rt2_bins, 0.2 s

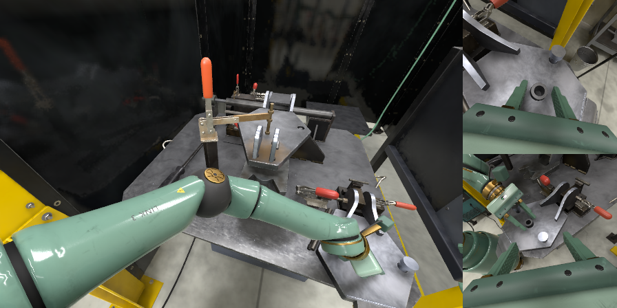R 432 -410 146, 32 66 -68, 90 -44 0, 90. L 448 -278 44, 23 -65 -72, -94 -34 0, 49. Base. Head 17 41. Camera 174 25 565, 72 22 -66, 30 -95 0

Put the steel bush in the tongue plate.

0 128 128 128 128 128 128 46 128 129 127 128 128 128 127 128 128 128 128 128
